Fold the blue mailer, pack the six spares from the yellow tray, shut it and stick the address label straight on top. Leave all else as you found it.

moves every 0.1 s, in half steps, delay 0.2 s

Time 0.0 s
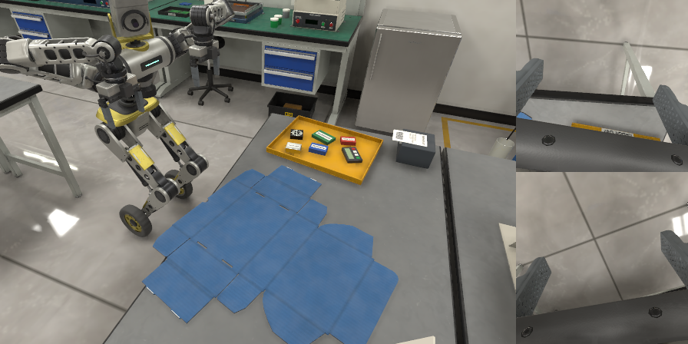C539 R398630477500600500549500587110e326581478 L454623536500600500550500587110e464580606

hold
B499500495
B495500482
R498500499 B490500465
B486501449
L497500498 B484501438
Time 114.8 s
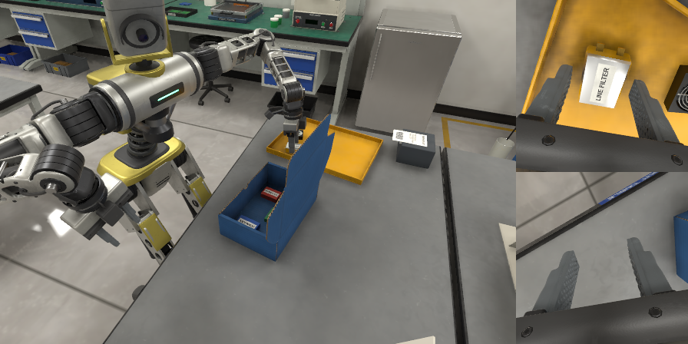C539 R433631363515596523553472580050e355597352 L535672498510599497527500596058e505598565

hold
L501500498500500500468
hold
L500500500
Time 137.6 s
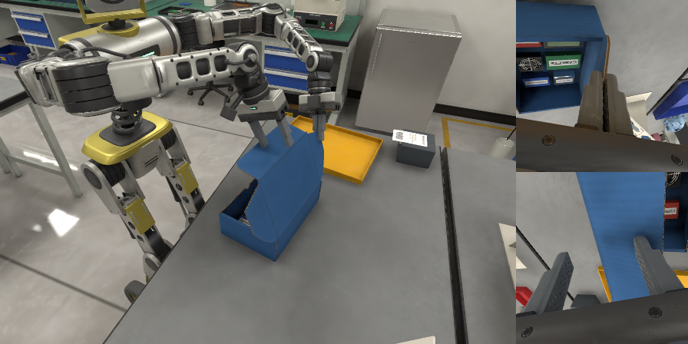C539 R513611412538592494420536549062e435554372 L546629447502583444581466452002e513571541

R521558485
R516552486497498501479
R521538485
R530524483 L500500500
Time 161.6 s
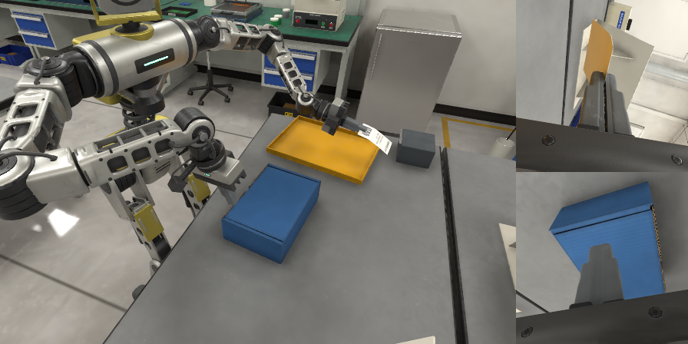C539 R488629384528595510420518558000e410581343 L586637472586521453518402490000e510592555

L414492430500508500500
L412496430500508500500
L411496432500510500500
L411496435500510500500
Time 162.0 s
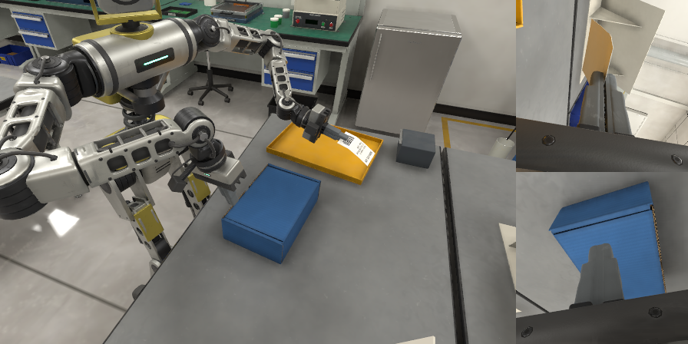C539 R488629384528595510420518558000e410581343 L568636457583521448518402489000e511596552

L410494436500510500500
L427494447500508500500
L463496472
L490500494e504502493
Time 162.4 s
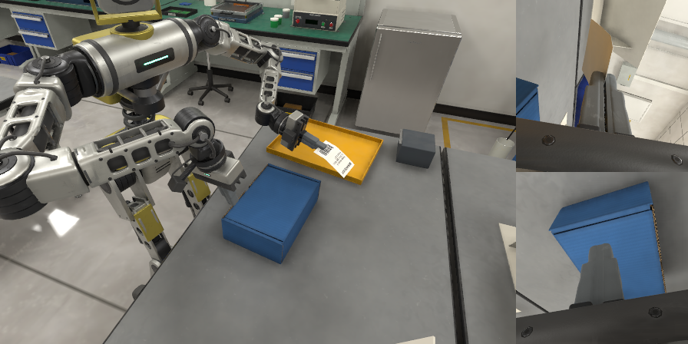C539 R488629384528595510420518558000e410581343 L548635444579521442517402487000e511605547

hold
hold
hold
B496500503
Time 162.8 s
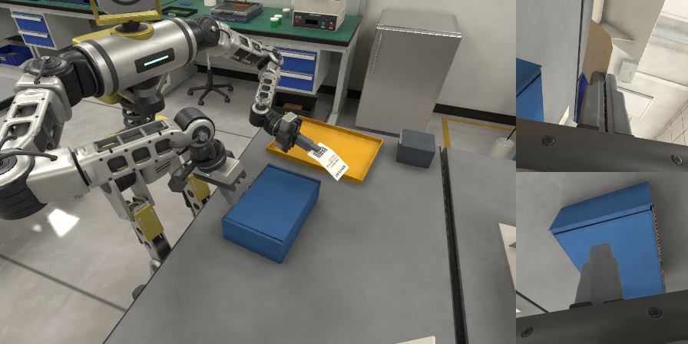C539 R488629384528595510420518558000e410581343 L546635442578521441517402487000e511608544

B485500512
B470499522
B462499528
R498498503 B466499525
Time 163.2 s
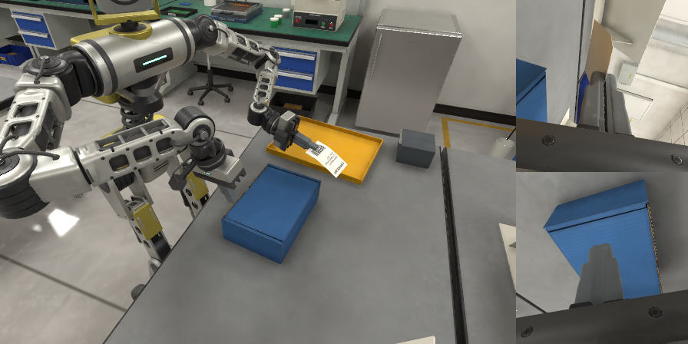C539 R487629387528595511419517556000e409581345 L544636447579521443517402487000e509607547

B481500514
R502504497 L505502496500500500500
hold
R501500498
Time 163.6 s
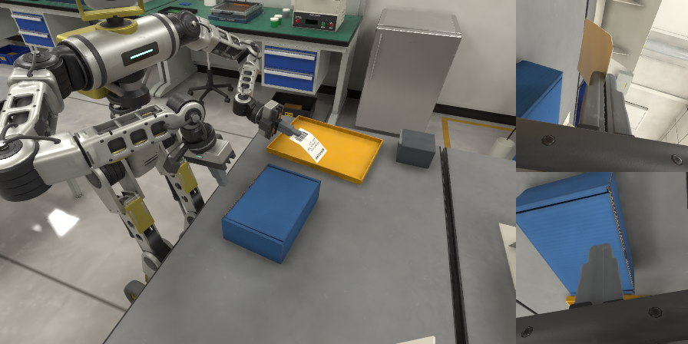C539 R481629399528595512416518551000e407581352 L534635462583521448518402489000e492607560

hold
hold
hold
R519504493502498501500 L521492466500498500500
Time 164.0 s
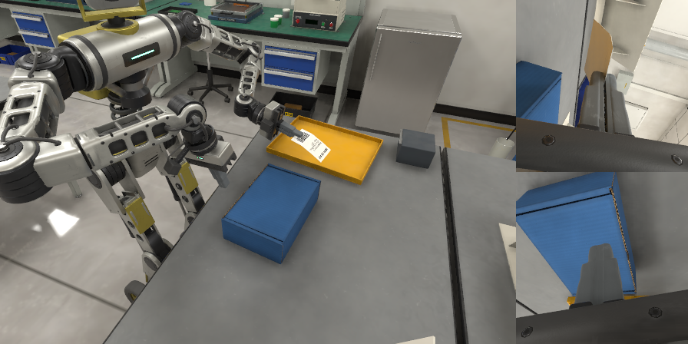C539 R482629398527595512416518551000e407581352 L535635461583521448517402489000e493607560

R539506487 L539486435
R548510483503498502500 L526490414500498500500
R548508483503498502500 L492500415500496500500
R546506484503498502500 L457506421
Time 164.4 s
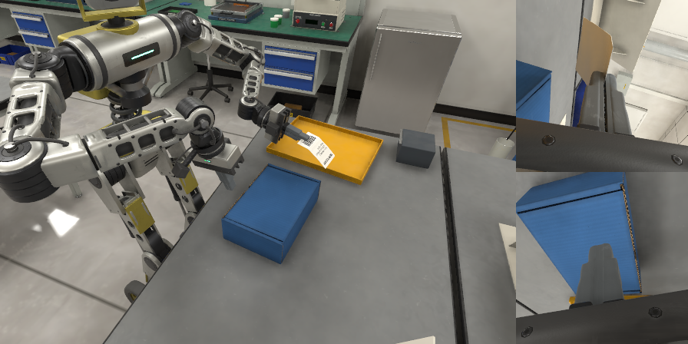C539 R487630396526596513415517551000e409581353 L540633452583520448517402489000e495611554

R546506484502498501500 L438512430500496500500e493548420
R548508483502496501500 L428516438
R548508483502496501500 L424516440500498500500
R546508484503498502500 L423518442500496500500
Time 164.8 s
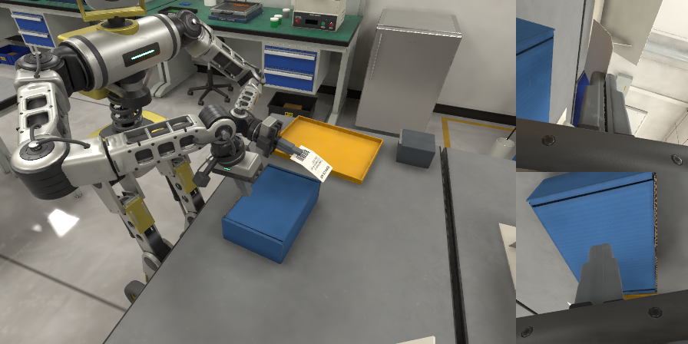C539 R497632393524596516414514549000e416582356 L531635436585521451518402490000e495622536

R546506484 L423518442500496500500
R546508484502498501500 L423518442
R545506486502496501500 L428516445500498500500e464526430
R528504489 L455508467
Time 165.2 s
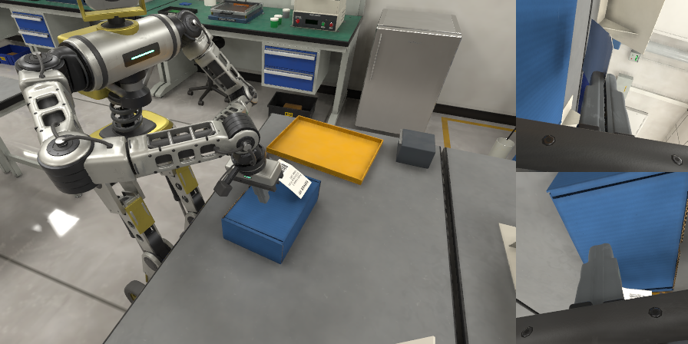C539 R506633390523596518413511548000e424583360 L516638425586521453518402490000e489632520

L484502488
hold
hold
hold
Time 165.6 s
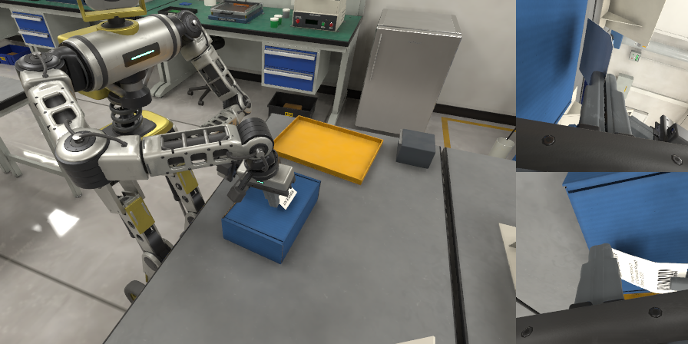C539 R512634387522596519412510547000e429584364 L506640417586520454518402490000e483635511

hold
hold
R501500498
hold
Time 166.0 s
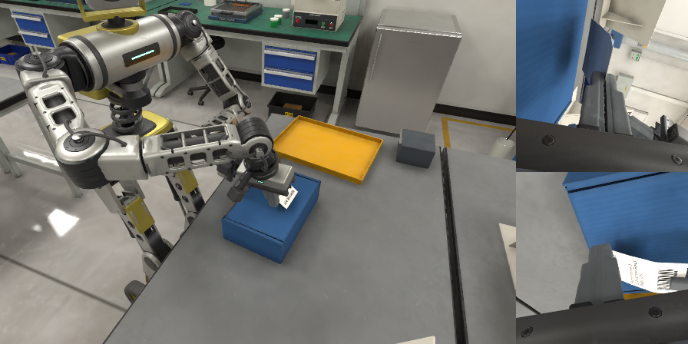C539 R512634387522596519412511547000e429584364 L506640417586521453518402490000e483635511

hold
hold
R516514534496502507500 L503522499
R534530566490502512500e562496556 L504542498
R542544583486500515500e575498576 L501548503
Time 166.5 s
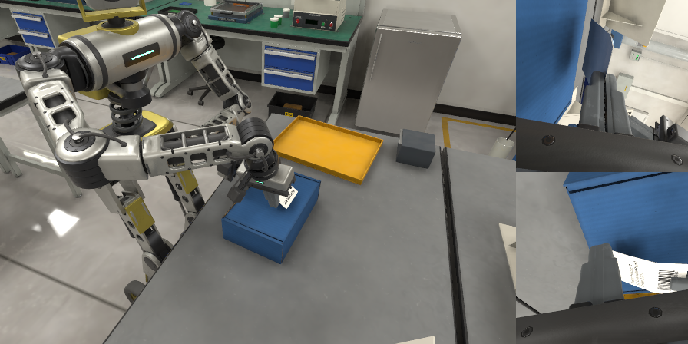C539 R512634387522596519412511547000e429584364 L506640417586521453518402490000e483635511

R539550574484500514500 L492540505
R530564561484502514500 L490532505
R524574548487502513500 L491524504
R512562529493500507500
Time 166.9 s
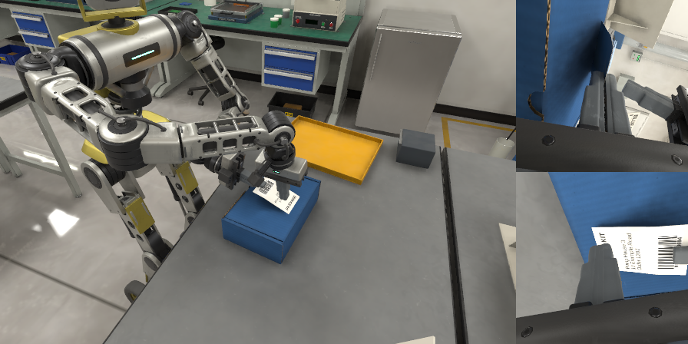C539 R520642402512599511412506547000e443584378 L506649418586520454518402490000e481637512

R504542509 L497504501
R499520497
L500500500500498500514
hold
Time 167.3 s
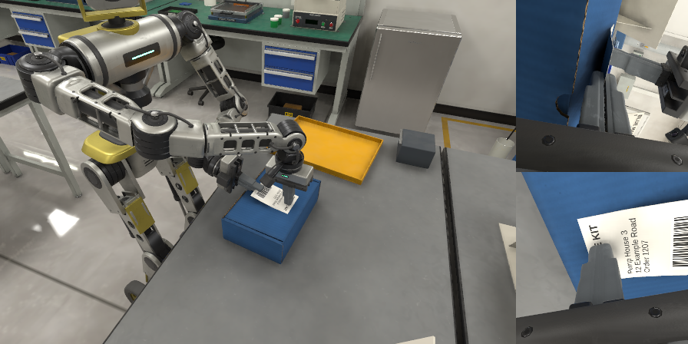C539 R523655409506600505412503547000e450589391 L505652418586520453518402490000e480637512

hold
hold
L496502502
L476494516
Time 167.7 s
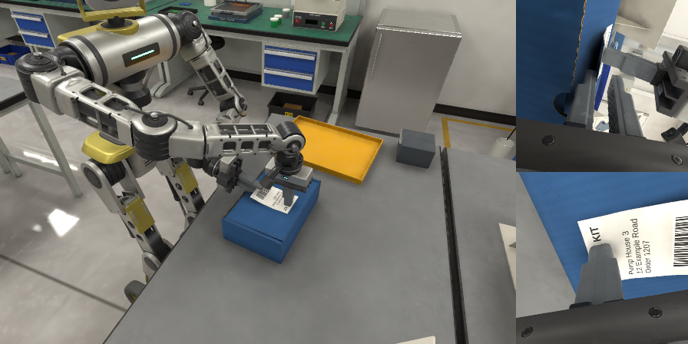C539 R523655408506600505412504547000e450589391 L505652418587520454518402491013e480638512

L452490536502500501486
L447498559e489506543
R497504501 L457516568
R483504508 L484542540
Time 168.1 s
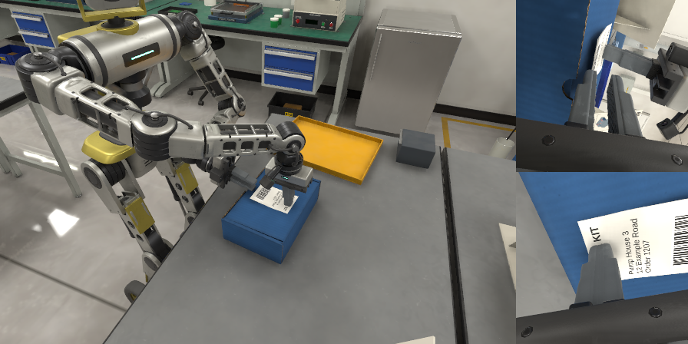C539 R523655408506600505412504547000e450589391 L498651423586521454518402490000e478639514

R465506518 L508558503
R455506523 L513542487500500500500
R451506526e477500462
R447506528
